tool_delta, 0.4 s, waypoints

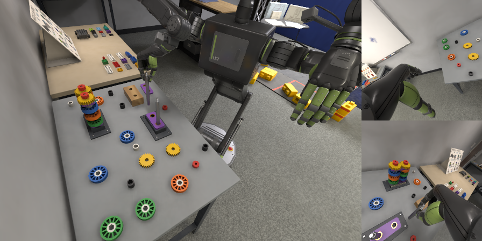R -111 373 596, -9 98 -19, -92 0 38, 2, tips 15 33 124, 16 55 126, 6 44 66, -10 40 59, -20 38 54. L 325 257 330, 0 100 0, 57 0 82, 96, tips 15 12 123, 21 -106 124, 4 -106 125, -13 -107 122, -28 -104 102. Base. Camera 565, 5 71 70, 100 -7 0

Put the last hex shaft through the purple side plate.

R533467512502500499498t502514495i502485494m500500500r500500500l501500500 L500500500 B500500500
